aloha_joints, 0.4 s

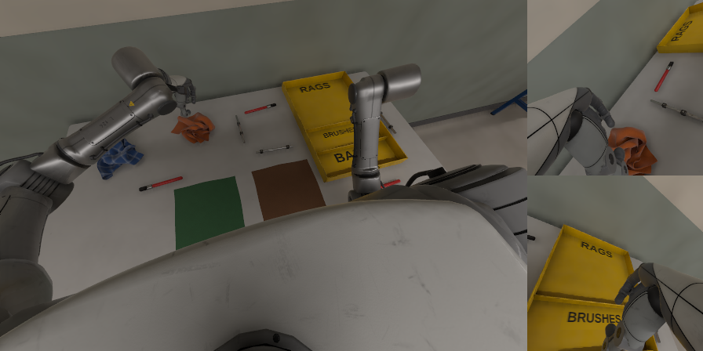R joints 8 20 18 129 7 -107 21, 482 -487 969, 0 1 -100, 86 -51 -1, 21, tips 15 24 122, 17 75 124, 7 47 80, -11 44 72. L joints 52 38 -53 110 40 -76 46, 669 73 995, 0 1 -100, -90 44 0, 22, tips 15 -24 122, 17 -78 124, 6 -47 81, -11 -44 71. Torso joints 785. Base. Camera 114 -20 1462, 41 -14 -90, -31 -95 0
[0.915, 0.670, -0.924, 1.912, 0.702, -1.327, 0.795, 0.21, 0.015, -0.024, 0.122, 0.017, -0.078, 0.124, 0.006, -0.047, 0.081, -0.011, -0.044, 0.071, 0.147, 0.354, 0.314, 2.251, 0.125, -1.869, 0.374, 0.20, 0.015, 0.024, 0.122, 0.017, 0.075, 0.124, 0.007, 0.047, 0.080, -0.011, 0.044, 0.072, 0.785, 0.000, 0.000, 0.000]

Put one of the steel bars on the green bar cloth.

[0.942, 0.632, -0.960, 1.828, 0.802, -1.196, 0.581, 0.16, 0.016, -0.026, 0.122, 0.017, -0.071, 0.124, 0.006, -0.047, 0.081, -0.011, -0.044, 0.071, 0.185, 0.408, 0.411, 2.056, 0.034, -1.789, 0.465, 0.13, 0.016, 0.027, 0.121, 0.019, 0.067, 0.122, 0.007, 0.047, 0.079, -0.011, 0.044, 0.071, 0.785, 0.000, 0.000, 0.000]
